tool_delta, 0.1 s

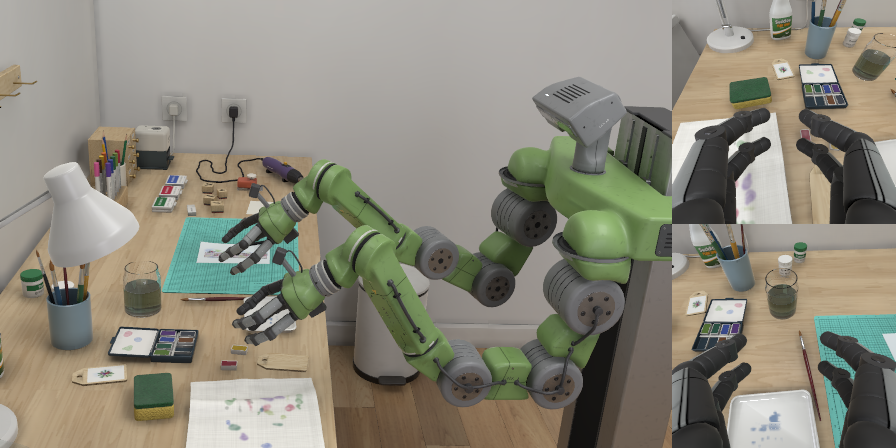R -181 676 1520, -77 64 -5, -6 0 100, 78, tips 18 -47 147, 18 47 147, -18 47 147, -18 -47 146. L -121 689 1248, -81 59 3, 3 0 100, 30, tips 18 23 146, 18 -23 146, -18 -23 146, -18 23 146. Camera 811, 2 37 93, 100 -5 0

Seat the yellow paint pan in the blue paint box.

R485539469499489501501t500500500i500500500m500500500r500500500 L492547517495512502501t500500500i500500500m500500500r500500500
